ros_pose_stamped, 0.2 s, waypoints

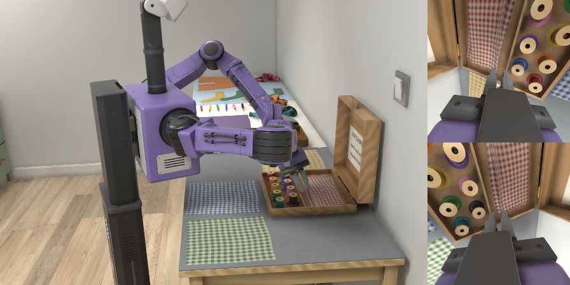R 456 -237 81, 37 -12 -92, 87 -29 39, 14. L 516 -57 81, 36 -12 -92, -88 30 -38, 14. Base. Camera -271 -1486 762, 30 89 -34, 94 -34 -5
right_pose: {position: {x: 0.4562, y: -0.2369, z: 0.0806}, orientation: {x: 0.795, y: 0.573, z: 0.117, w: 0.161}}
right_gripper: {position: 0.0141}
left_pose: {position: {x: 0.5164, y: -0.0572, z: 0.0811}, orientation: {x: -0.572, y: 0.797, z: -0.157, w: 0.114}}
left_gripper: {position: 0.0138}
base: {forward: 0.0000, left: 0.0000, turn_left: 0.000}

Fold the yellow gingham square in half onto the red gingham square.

right_pose: {position: {x: 0.4546, y: -0.2364, z: 0.0976}, orientation: {x: 0.798, y: 0.575, z: 0.106, w: 0.145}}
left_pose: {position: {x: 0.5148, y: -0.0567, z: 0.0981}, orientation: {x: -0.574, y: 0.800, z: -0.141, w: 0.103}}
